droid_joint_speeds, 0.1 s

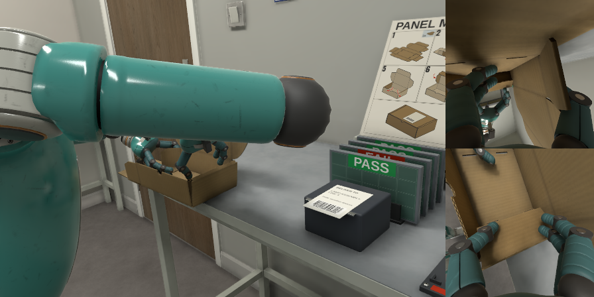R joints 82 48 -70 119 53 -63 102, 464 13 878, 36 43 -83, 93 -23 29, 69, tips 0 -45 145, 12 43 146, -12 40 148. L joints 25 55 -17 102 -77 44 19, 496 196 834, 41 -79 -46, 91 35 22, 75, tips 0 47 145, 12 -44 146, -12 -47 147. Torso joints 449. Base. Camera -35 -686 1192, 60 74 -31, 76 -65 -9

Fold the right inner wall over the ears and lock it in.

[0.00, 0.00, 0.00, 0.00, 0.00, 0.00, 0.00, 0.45, 0.000, 0.000, 0.000, 0.000, 0.000, 0.000, 0.000, 0.016, -0.010, 0.00, 0.00, 0.00, 0.00, 0.00, 0.00, 0.00, 0.35, 0.000, 0.000, 0.000, 0.000, 0.000, 0.000, 0.000, 0.000, 0.000, 0.000, 0.000, 0.000, 0.00]
